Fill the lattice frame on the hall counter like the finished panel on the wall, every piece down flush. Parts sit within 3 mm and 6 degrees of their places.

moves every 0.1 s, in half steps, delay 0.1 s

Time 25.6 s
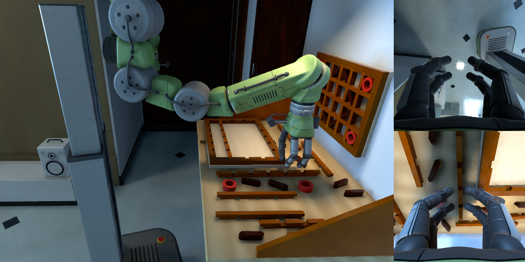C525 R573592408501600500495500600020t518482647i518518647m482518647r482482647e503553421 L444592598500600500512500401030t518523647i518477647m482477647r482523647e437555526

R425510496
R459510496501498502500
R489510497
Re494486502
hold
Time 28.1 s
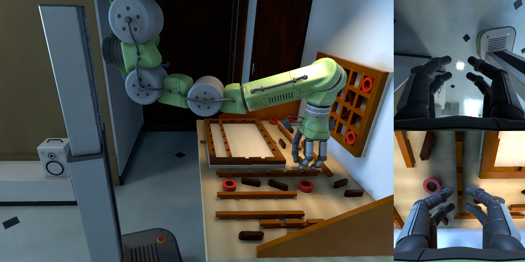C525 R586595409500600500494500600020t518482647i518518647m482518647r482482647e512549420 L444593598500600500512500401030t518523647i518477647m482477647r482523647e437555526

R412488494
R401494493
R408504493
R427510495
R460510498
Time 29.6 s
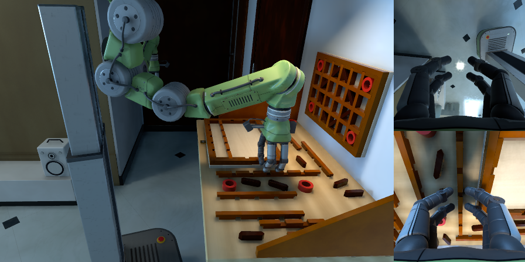C525 R561596407500600500494500600020t518482647i518518647m482518647r482482647e488554422 L444593598500600500512500401030t518523647i518477647m482477647r482523647e437555526

R499534498
R498520499
R496506499499502498500
R496500501
hold
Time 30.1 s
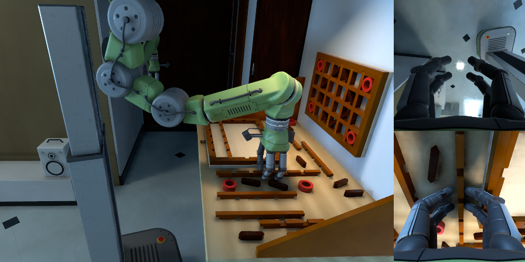C525 R561603407500600500495500600020t518482647i518518647m482518647r482482647e487559423 L444593598500600500512500401030t518523647i518477647m482477647r482523647e437555526

Rt500504500i500497500m500498500r500503500
Rt500506500i500495500m500495500r500505500
Ri500495500
Rt500506500i500495500m500495500r500505500
Rt500506500i500495500m500495500r500505500
Rt500501500i500499500m500498500r500505500
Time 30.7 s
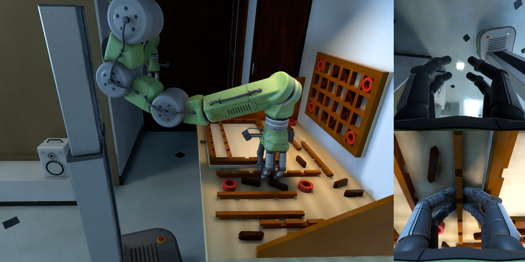C525 R561603407500600500495500600010t518487647i518513647m482513647r482487647e487559423 L444593598500600500512500401030t518523647i518477647m482477647r482523647e437555526

Rt500505497i500492497m500493497r500507497
Rt500510495i500484493m500485493r500514493
R499498498t500515493i500479490m500480490r500520490
R499476498
R498454501500498500500r500518491
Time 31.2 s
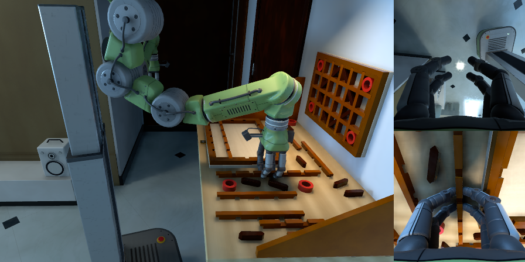C525 R561603407500600500495500600007t518489647i518512647m482512646r482489646e487559423 L444593598500600500512500401030t518523647i518477647m482477647r482523647e437555526

R497454509500492500500
R498466520500482500500t500513494
R497478532500474500500
R496484541500468500500
R496490543502464499500
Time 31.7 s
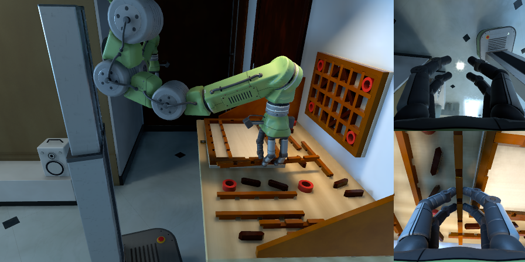C525 R561594411500600500482500598006t518489647i518512647m482512646r482489646e488553424 L444593598500600500512500401030t518523647i518477647m482477647r482523647e437555526

R496496543502462499500
R496500543500462500500
R495500544500464500500
R495498544502464499500
R496498543502464499500
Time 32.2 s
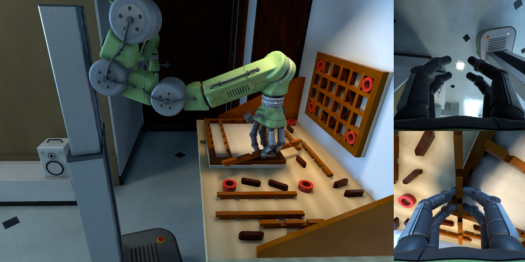C525 R560593423500600500450500587006t518489647i518512647m482512646r482489646e486552426 L444593598500600500512500401030t518523647i518477647m482477647r482523647e437555526

R496498543500464500500
R496498543500464500500
R496500543502464499500
R495500544502464499500
R496498541500464500500
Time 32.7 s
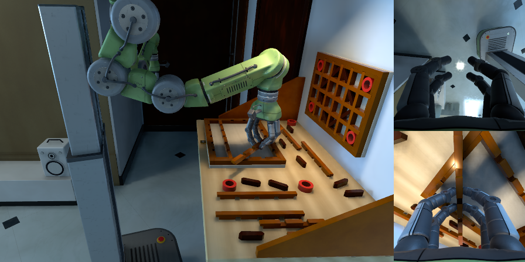C525 R560593436500600500423500564006t518489647i518512647m482512646r482489646e485550429 L444593598500600500512500401030t518523647i518477647m482477647r482523647e437555526

R496498541500464500500
R496498543502464499500
R495500544502464499500
R496498543502464499500
R496500543500462500500
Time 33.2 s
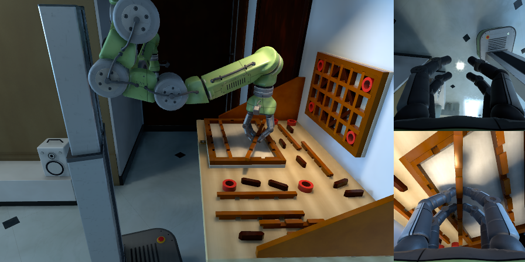C525 R559593448500600501406500535006t518489647i518512647m482512646r482489646e486549431 L444593598500600500512500401030t518523647i518477647m482477647r482523647e437555526

R496502541500464500500
R496502541502464499500
R497504537502470499500
R496506528500476500500
R496506514500486500500
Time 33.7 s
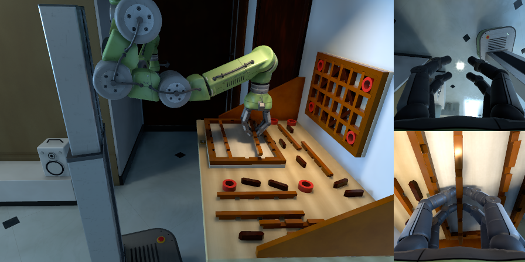C525 R558594459500600501400500502006t518489647i518512647m482512646r482489646e487548434 L444593598500600500512500401030t518523647i518477647m482477647r482523647e437555526

R497504503
R499502498
hold
hold
hold
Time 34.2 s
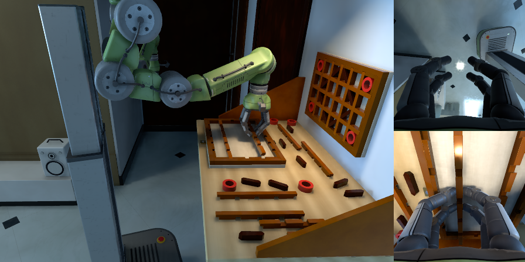C525 R558595461500600500400500496006t518489647i518512647m482512646r482489646e488549435 L444593598500600500512500401030t518523647i518477647m482477647r482523647e437555526

R497504497
R499508496498500499500
R499512498
R498514501
R498512501
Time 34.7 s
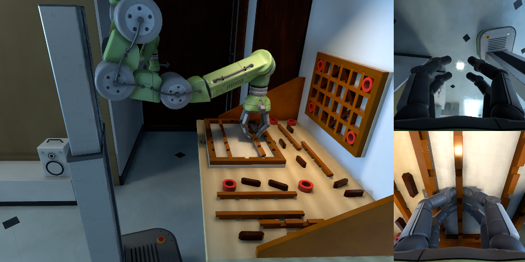C525 R558597461500600499400500496006t518489647i518512647m482512646r482489646e488550435 L444593598500600500512500401030t518523647i518477647m482477647r482523647e437555526

R498508499
R497504497
R497504497
R497508497
R498510499
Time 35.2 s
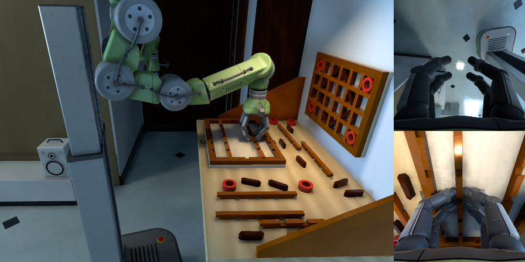C525 R558600461500600499400500496006t518489647i518512646m482512646r482489646e487551435 L444593598500600500512500401030t518523647i518477647m482477647r482523647e437555526

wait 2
Rt500510496i500485493m500486494r500514494
R498500499t500503499i500495498m500495498r500505498
Rt500499500i500501500m500501500r500499500
R499500498t500499500i500501500m500501500r500499500
Rt500498500i500502500m500501500r500498500
Rt500498500i500502500m500502500r500498500
Rt500493500i500506500m500506500r500494500
